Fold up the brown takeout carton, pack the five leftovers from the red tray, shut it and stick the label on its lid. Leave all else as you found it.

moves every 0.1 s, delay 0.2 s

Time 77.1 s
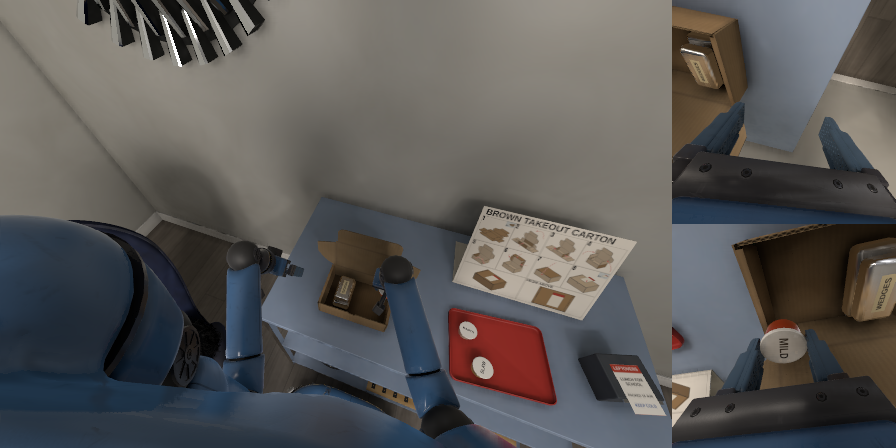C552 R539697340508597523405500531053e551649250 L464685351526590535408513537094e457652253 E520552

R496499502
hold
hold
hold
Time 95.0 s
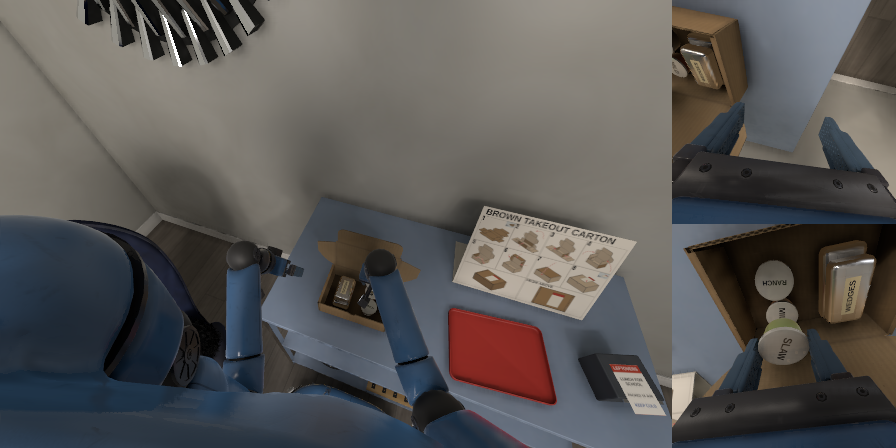C552 R534698343507597523405500531057e550648253 L464685351526590535408513537094e457652253 E520552

R501521501
R500515500
R499509500500500500517
R500504499
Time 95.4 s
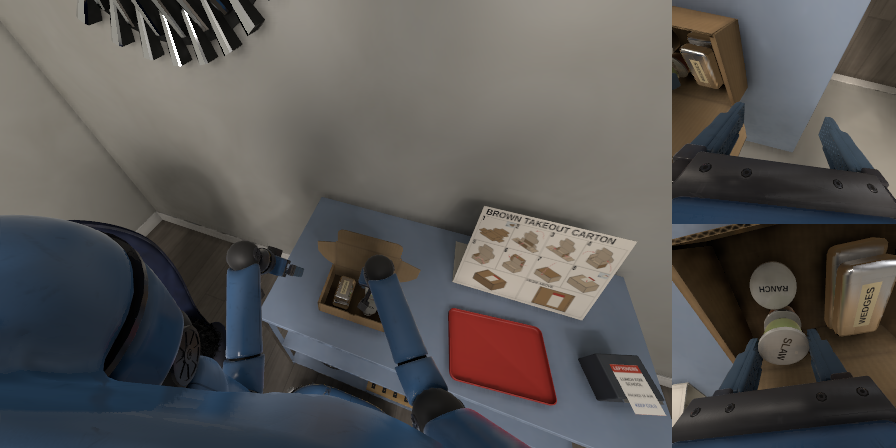C552 R534708344507597523405500531057e550648253 L463685351526590535408513537094e457652253 E520552

R500501500
hold
hold
hold
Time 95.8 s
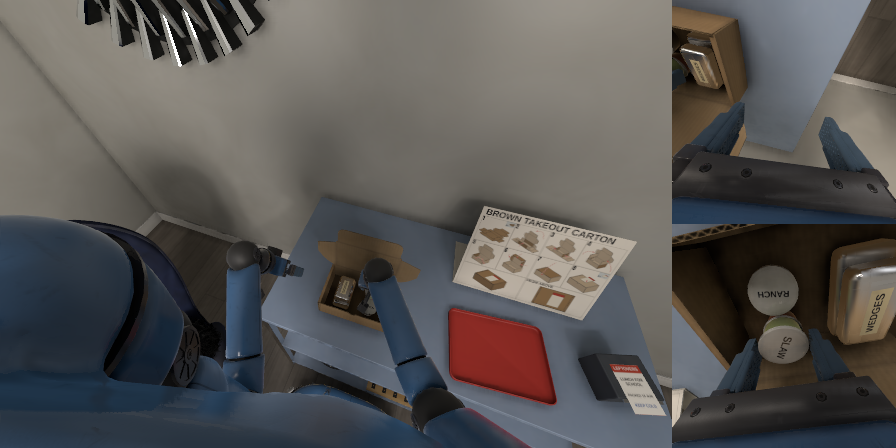C552 R534710344507597523405500531074e550647253 L464685351526590535408513537094e457652253 E520552

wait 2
R499482496 L498500503502500499500
R498466492 L496500507505500498500
R498467493501495496500 L495500508507500498500
R500474496502490492496 L495499507507500498500
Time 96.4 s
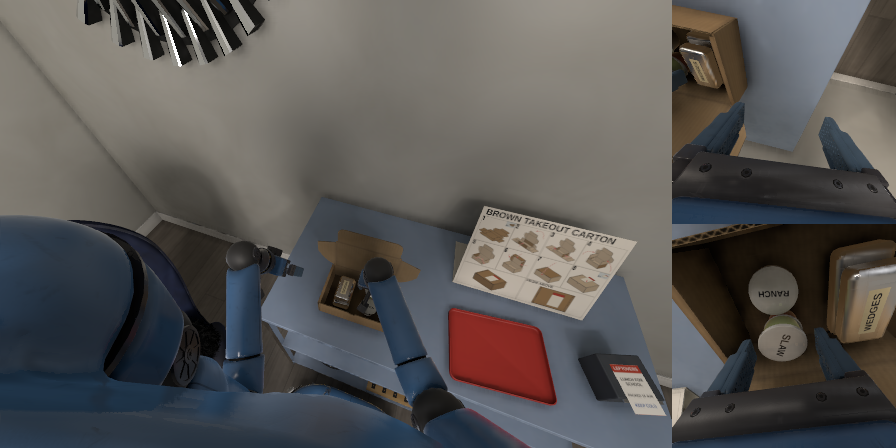C552 R534702342507597523405500531074e550648251 L463685352528588538408513537094e457652253 E520552

R500479498502487490500 L496499507506500498500
R501483500502486490500 L495500508506500498500
R501484501502486489500 L495501509507500498500
R501484500502485489496 L496500508507500498500
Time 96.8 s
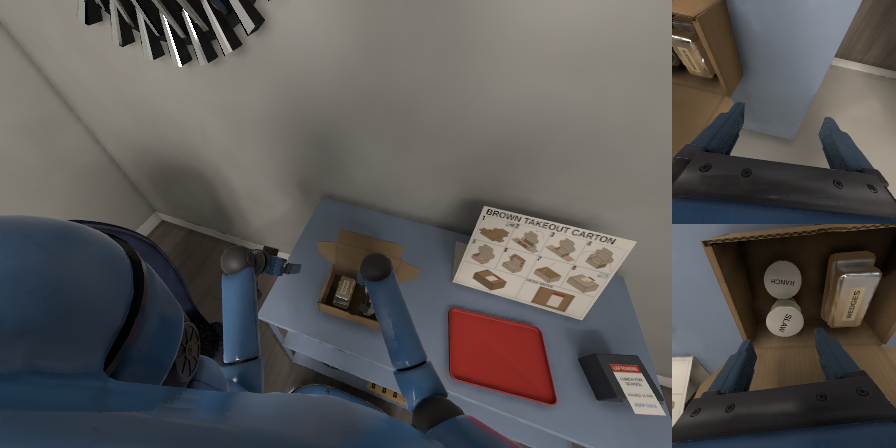C552 R534693342515595528402510516074e549649250 L461685355530584546409512539094e458652252 E520552

R501484500503485489496 L496499507506500498500
R501484500503486489496 L496500507506500498500
R501484500502486489497 L496500507507500498500
R500484501502485489497 L496500507507500498500
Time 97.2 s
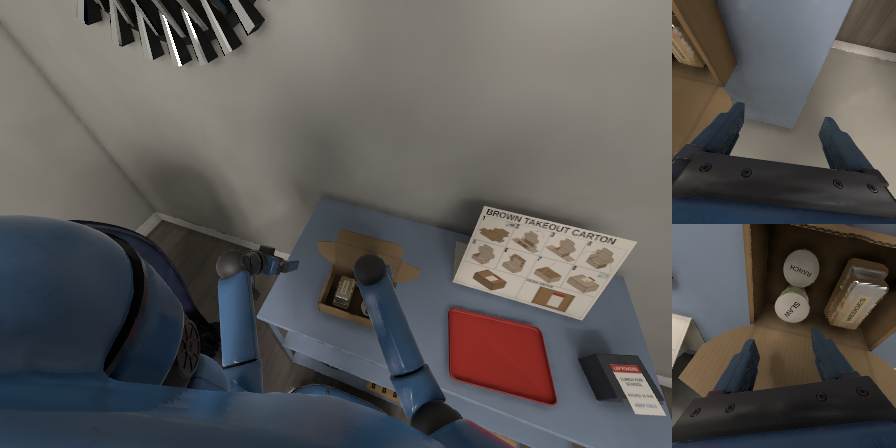C552 R534686342523590536404527495064e549649247 L459685359533578554409511540094e459652251 E520552

R500484501503485489500 L495500508506500498500
R500484501503485489500 L495500508506500498500
R500484501502485488500 L496499508507500498500
R500484501502486489496 L495499507507499498500
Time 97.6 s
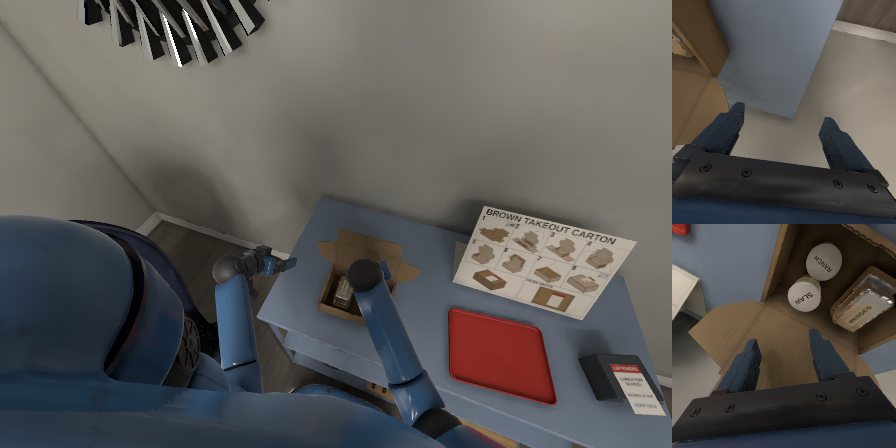C552 R534679342529585545413543475061e549650244 L457685362535571561409510541094e460652250 E520552

R500484500503486489500 L495499507506499498500
R500484500503485489500 L496500507506500498500
R500484501503485489500 L496500507507500498500
R499483501503486489496 L495499507507500497500
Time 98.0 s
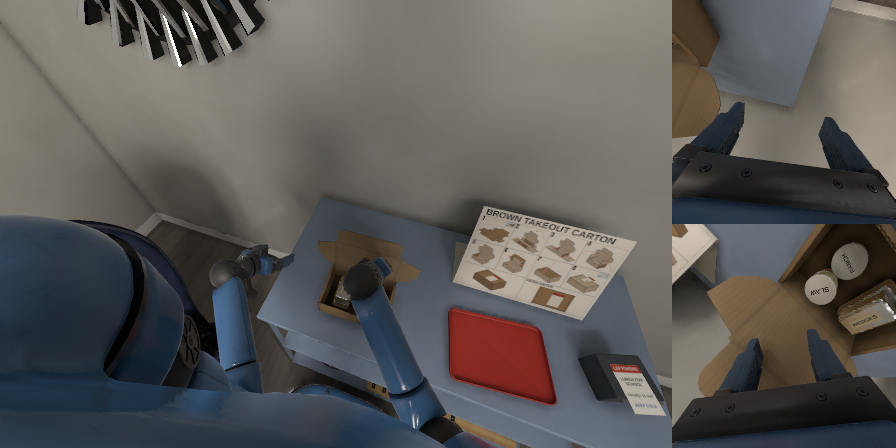C552 R534672342531577555430558458057e549651241 L455685366537563568409509542094e460652251 E520552

R499484500502486489500 L495499507506500497500
R499484501502485489497 L495499508506500498500
R499483501503485489500 L496499507506500498500
R499484500503486489500 L496500506506500498500
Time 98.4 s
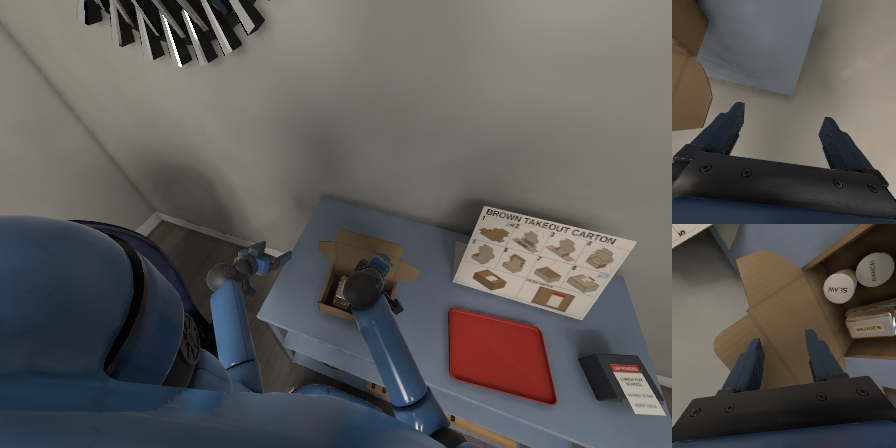C552 R534664343530569566455571446050e551651237 L453685369540554574410508543094e460652252 E520552

R499485500502487490500 L496499505505500499500
R499487501502488492500 L497499504503500499500
R500493500501493495500
R500498500 L499500501501499500500
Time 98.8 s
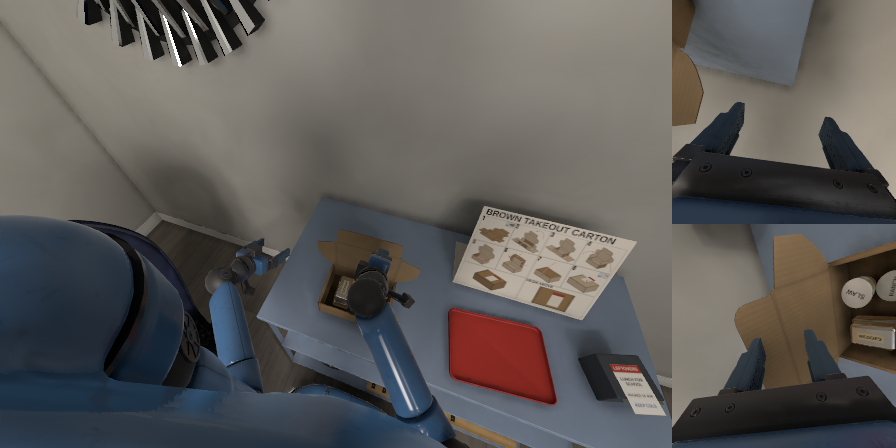C552 R533658343526563573476578442050e552652234 L451685372541548578410507543094e460652253 E520552

L500500500
hold
hold
hold
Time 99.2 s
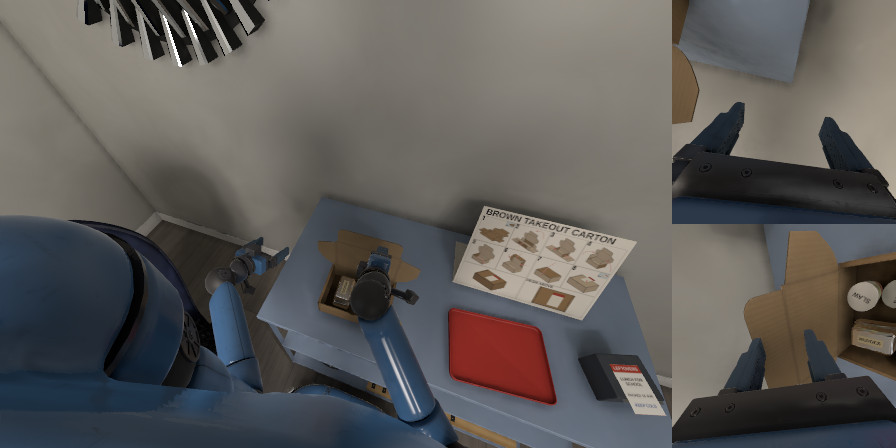C552 R533657343525562575480579441050e553652234 L451685372541546579410507543094e460652253 E520552

B496498500
B485493500
R500499498501500500500 B472488500
B465485500
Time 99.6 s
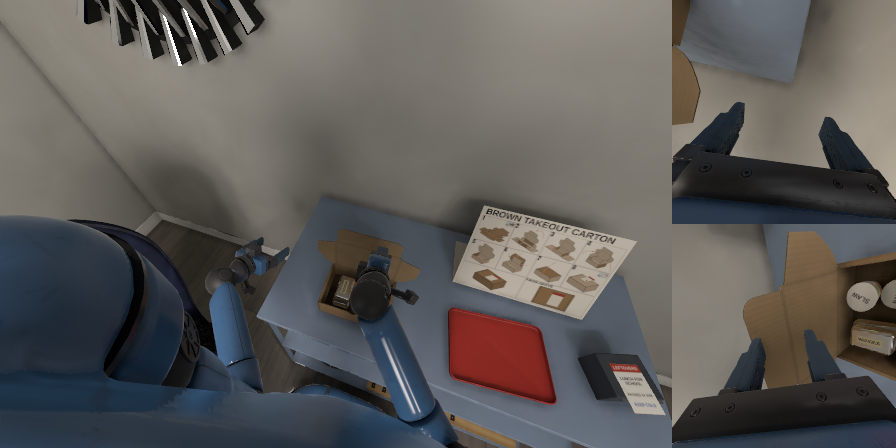C552 R533657342525562574480578441050e553652231 L451686371541547578410507543094e460652251 E520552

B467486501
B477490501
hold
hold
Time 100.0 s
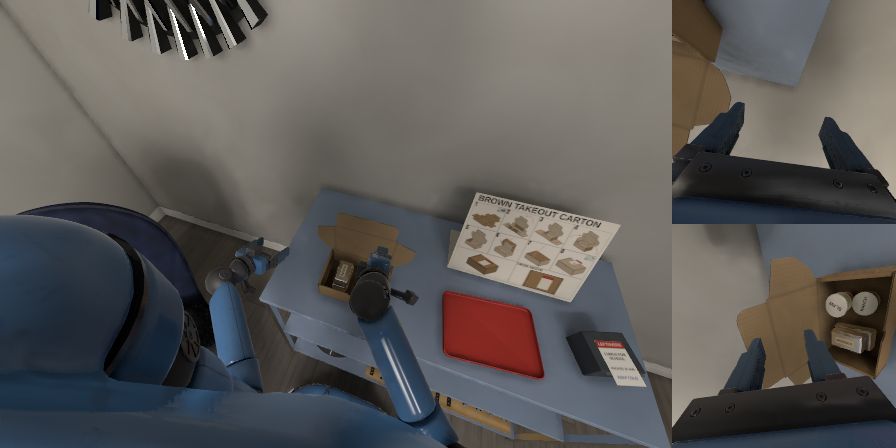C551 R533656344525560576480580443050e552652237 L451684374541546579410506543094e460653257 E520552

hold
hold
hold
hold
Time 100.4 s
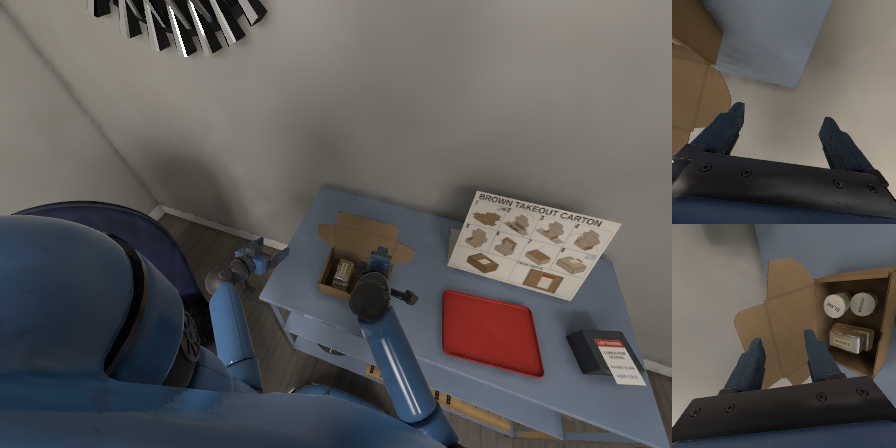C553 R533657342525562575480579441050e553652230 L451686371541547578410507543094e460652250 E520552

hold
hold
hold
hold
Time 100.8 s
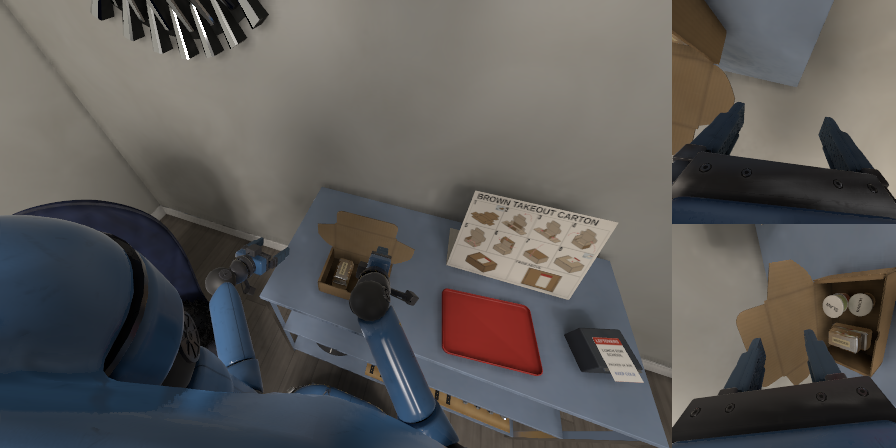C552 R533656343525561575480579442050e553652235 L451684373541546579410506543094e460652255 E520552

R502500509 L509499513502500499500 B500500500
R504498515 L518497525505500499500
R504497522 L524496534506500498500
R502495528 L527497540506500498500
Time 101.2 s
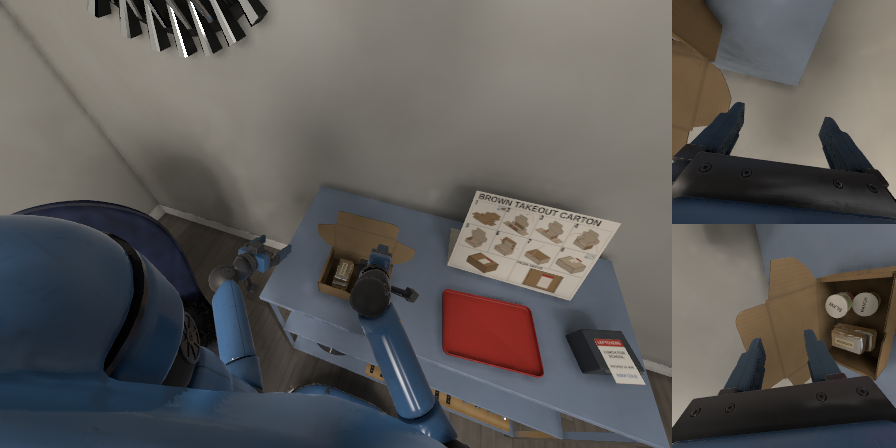C552 R534657347525561575480579442050e552652236 L455685378541543580410506543094e458653256 E520552

R500493532499500500500 L529498544506500498500
R498491532498500501500 L529499544505500498500
R497491528498500501500 L529499543503500499500
R497491522 L527498539
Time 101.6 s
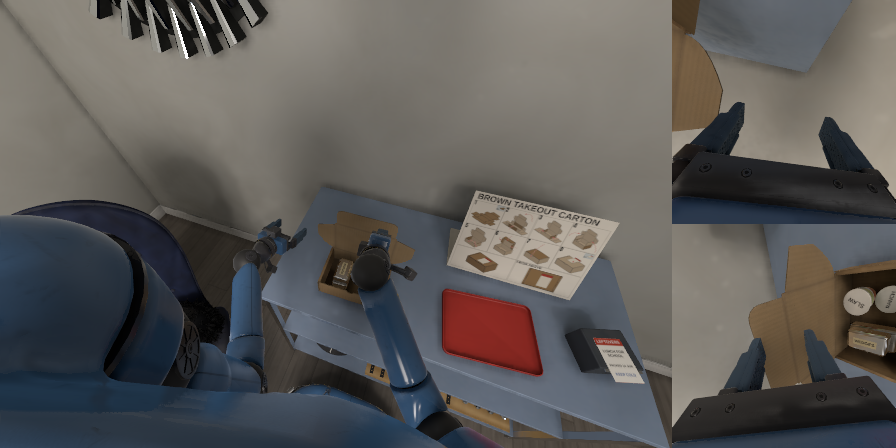C552 R534653361524563574480578441050e548649248 L469684398542535584410505543094e455652268 E520552

R498492515499500500500 L522498530
R499494509 L515498520
R499497504 L508499510
hold
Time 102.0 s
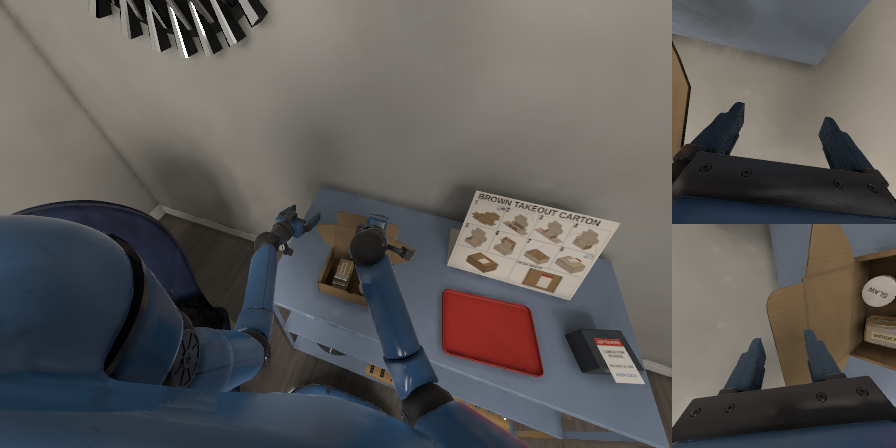C552 R533651368525564573480577440050e545646256 L477684410542534584410505543094e455650282 E520552

L500499500
hold
hold
L500500500
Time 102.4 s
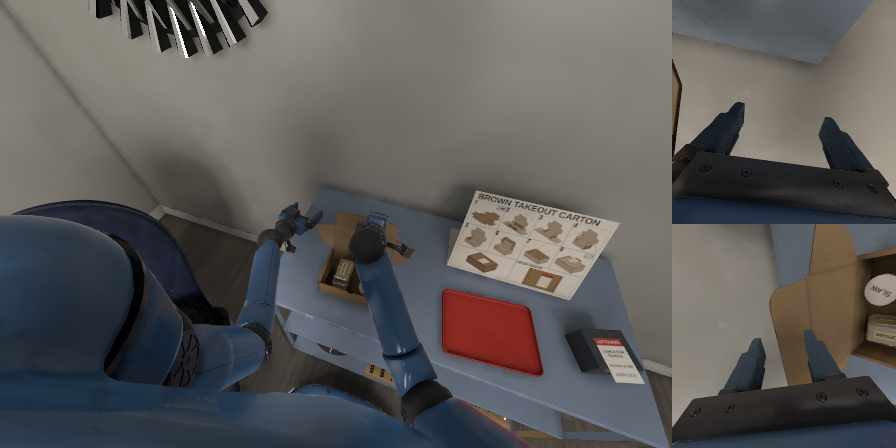C552 R533651368524564573480577440050e545646257 L477683411542534584410505543094e456650283 E520552

R502500505
R506501514
R506507514500500500480
R503518505
R498522493501500500469
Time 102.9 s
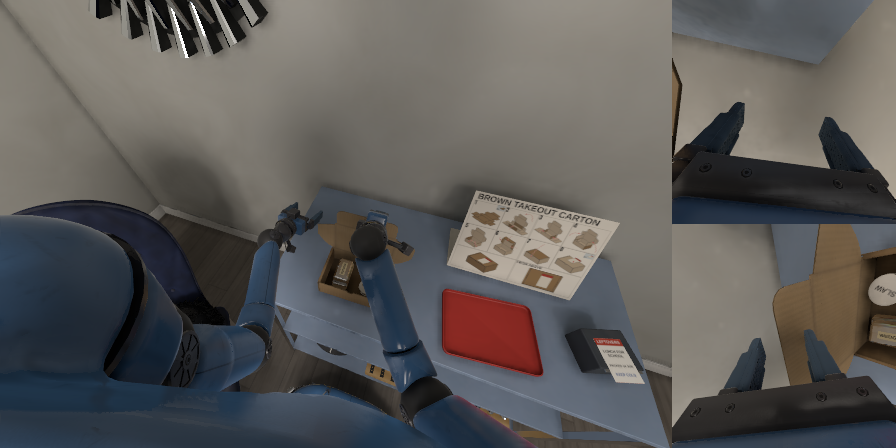C552 R535651372525564573480577440050e545645259 L477683411542534584410505543094e455650283 E520552

R494519484503500499500
R493516479504500499460
R493520477503500499500
R496523484505500498500
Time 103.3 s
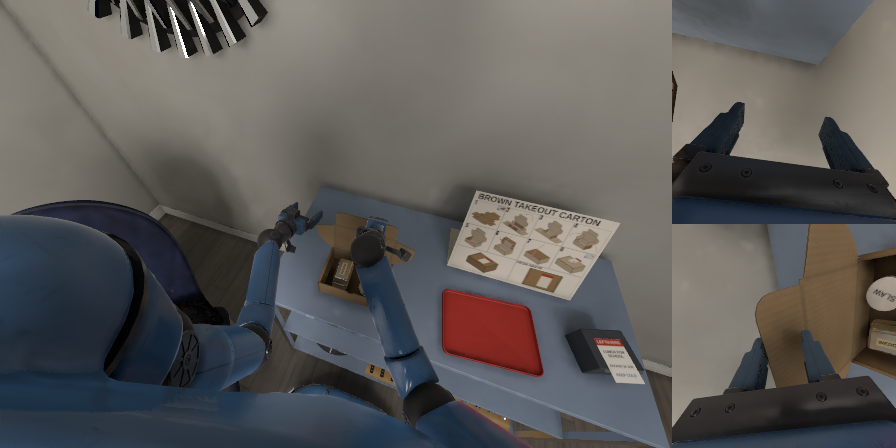C552 R533658368525561575480580443030e546648252 L477683411542534584410505543094e455650283 E520552

R500518498511500496500
R503510505515501495500
R503507504516500494500
R502506503516500494500
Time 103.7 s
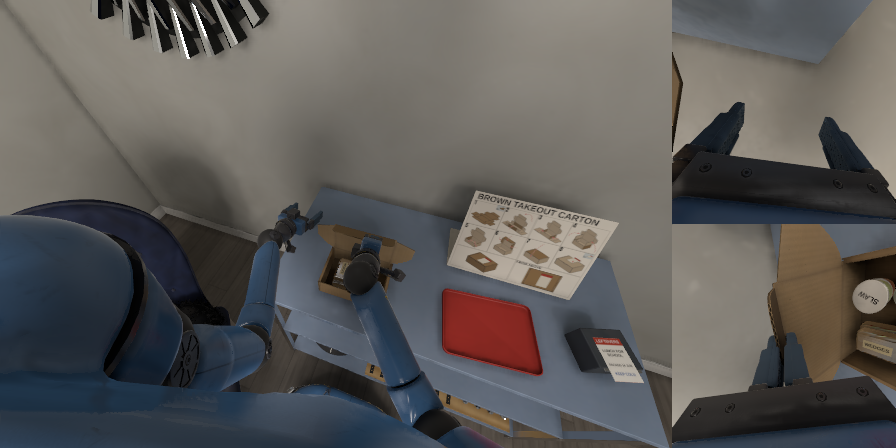C552 R532664363528548583484588455009e549650243 L477683411542534584410505543094e456650283 E520552

R502505503517500494503
R502505504517500495503
R503507505516500495503
R504507507516500494503
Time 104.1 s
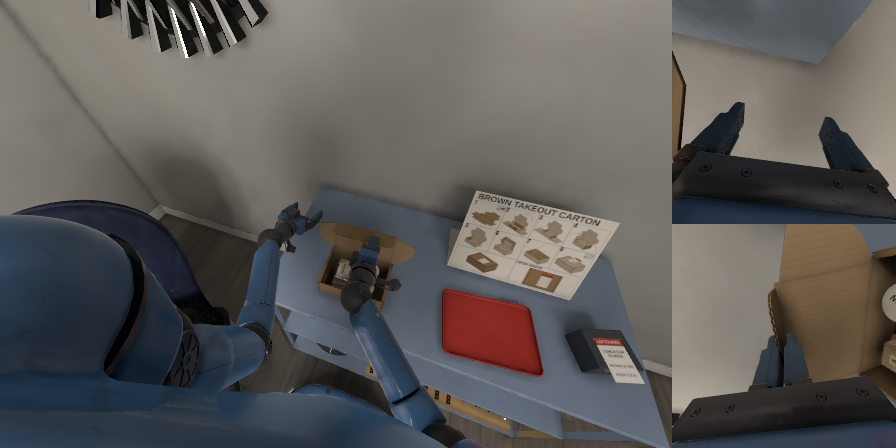C552 R532666365531523592492597479009e550651240 L477683411542534584410505543094e456650284 E520552

R504506506517501494495
R502506505517500494500
R501505504517500494500
R502505503517500495500
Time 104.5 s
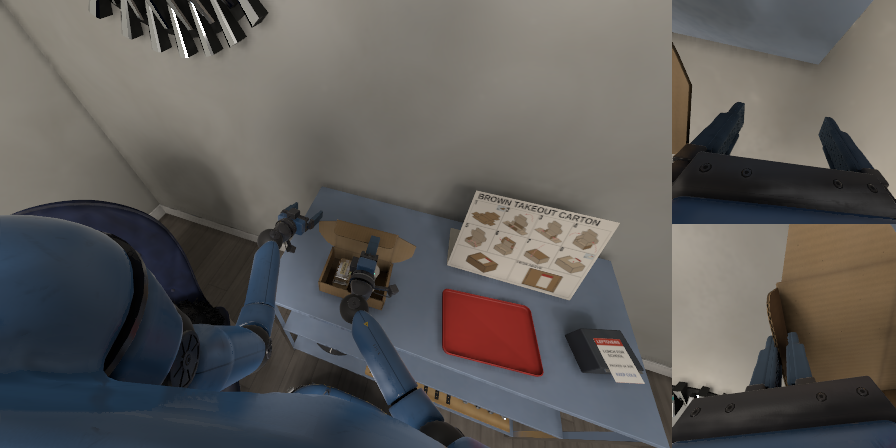C552 R533668367532496595501600504013e548650243 L477684411542534584410505543094e455650283 E520552

R502505504517500495500
R501503503513500496500
R500501502506500498500
R499500497502500499540
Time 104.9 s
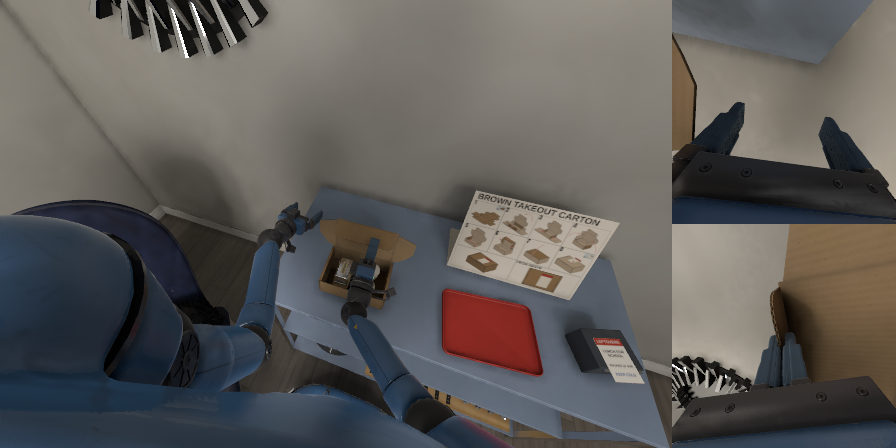C552 R534670368531470590509595528007e544647254 L477683411542534584410505543094e456650283 E520552

R497499490500500500540
R493500481497500501540
R490500471491500503540
R492501467488499506540
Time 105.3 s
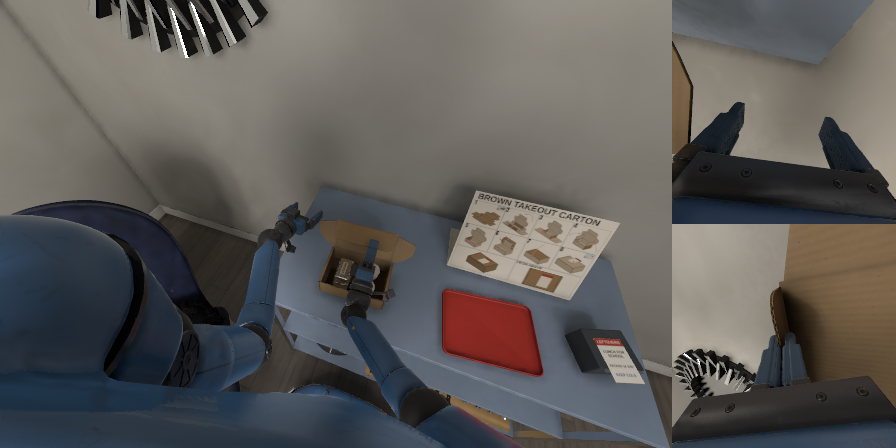C552 R532670364531469590510595530016e545648249 L477684411542534584410505543094e455650283 E520552

R505503474493499511540
R518505484499499516535
R524507488501499518500
R524507488501499518537
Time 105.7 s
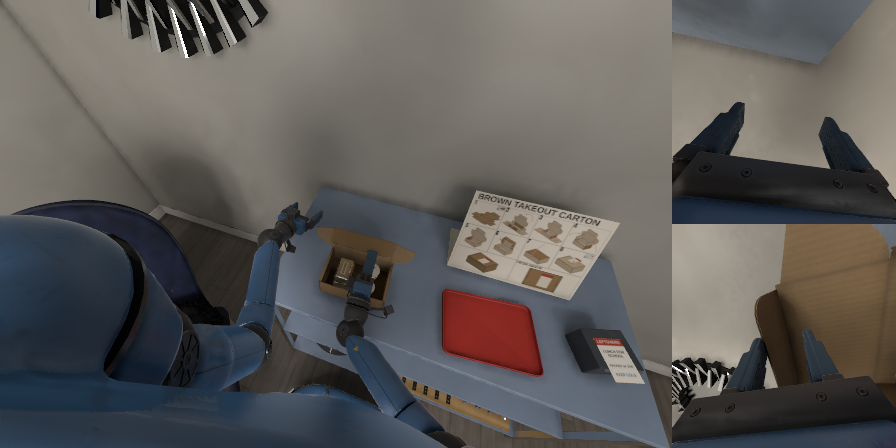C552 R532671353532483593497598519047e552652234 L477683411542534584410505543094e456650284 E520552

R524506487500499518500
R523506487500498518527
R523506487501498519500
R523506489501499518504
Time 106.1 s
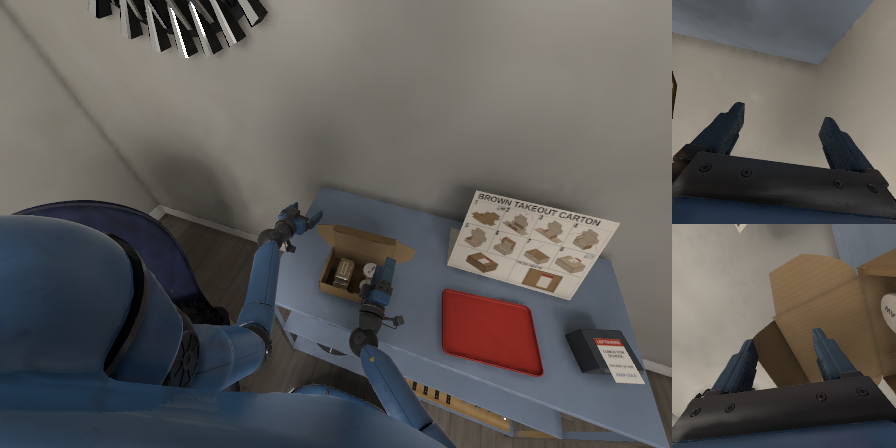C552 R543674347534492594469593519083e558653223 L477684411542534584410505543094e455650283 E520552

R523506493501499518500
R523506496500499518500
R521505498500500518500
R520505500500500518500
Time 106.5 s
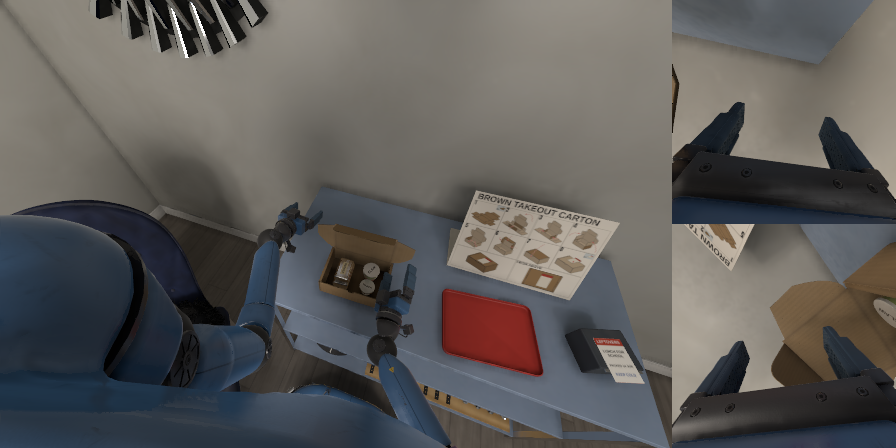C552 R553677344532501595444580519093e560652216 L477683411542534584410505543094e455650283 E520552

R519504502499500518500
R519504504499501518500
R519504506499501518500
R519504508499501518500
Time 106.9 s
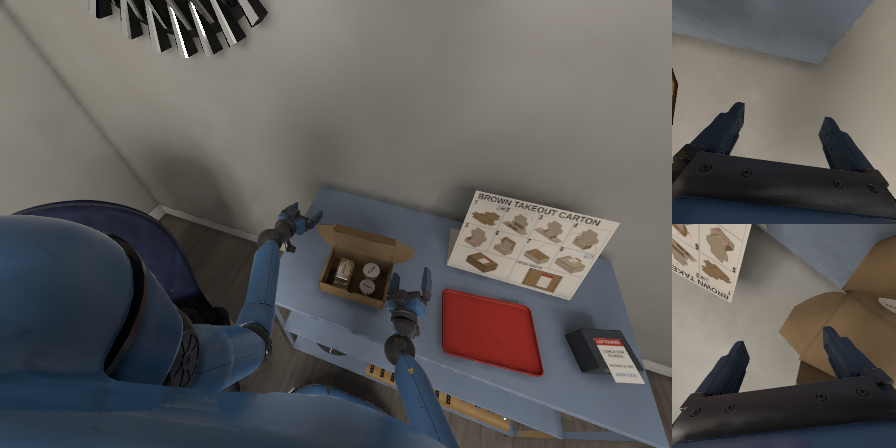C552 R562679344531511595423562518093e560652213 L477683411542534584410505543094e455650283 E520552

R519505509498501518500
R518504510498501518500
R517503509499501517500
R517503509499500517500
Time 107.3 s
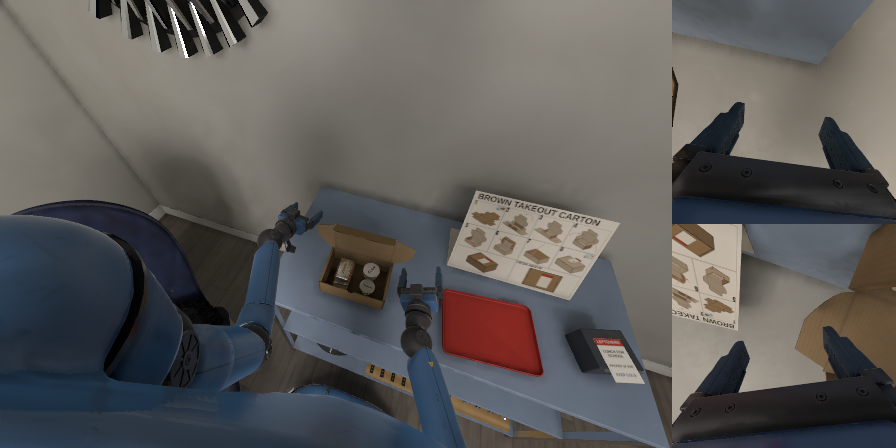C552 R571681348528521594409538518093e558652215 L477684411542534584410505543094e455650283 E520552

R516504509499500517500
R514503510499501517500
R513503512499501516500
R513502516499501516500
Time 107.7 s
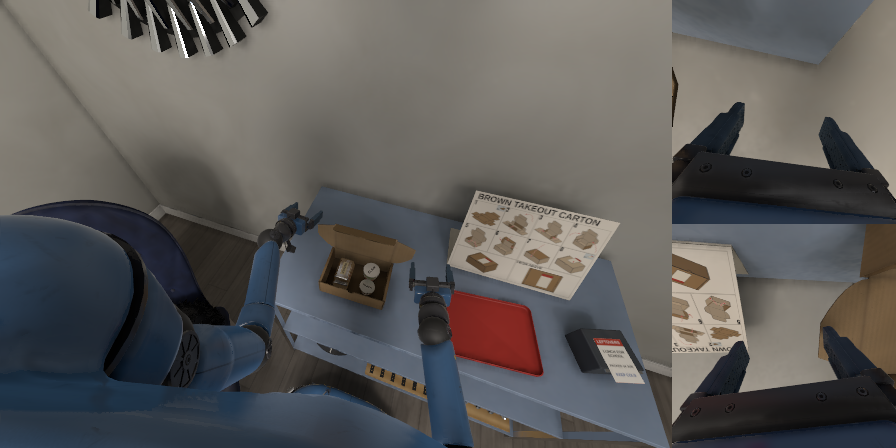C552 R578683352522529593403514518093e557653220 L477683411542534584410505543094e455650283 E520552

R511501528499500511500
R509501542500500505500
R507501542
R503500531
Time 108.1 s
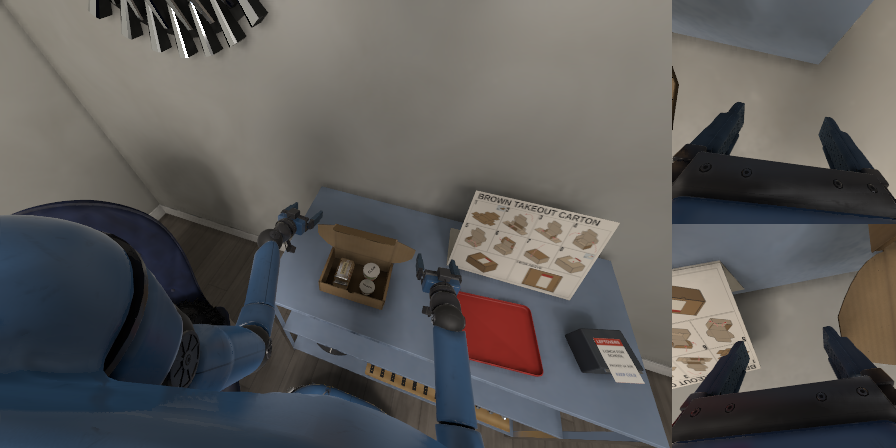C552 R583684363516533593402495519093e559652234 L477683411542534584410505543094e455650283 E520552

R501499517
hold
R499499499
hold
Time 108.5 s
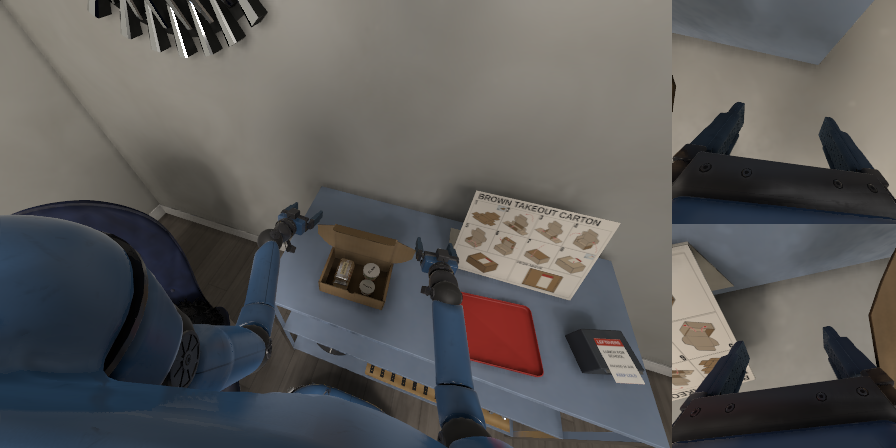C552 R585684374516533593402494519093e561651242 L477684411542534584410505543094e455650283 E520552

hold
R498500504 L504500500
R494500507500499500500 L509500498
R492500506 L510500496
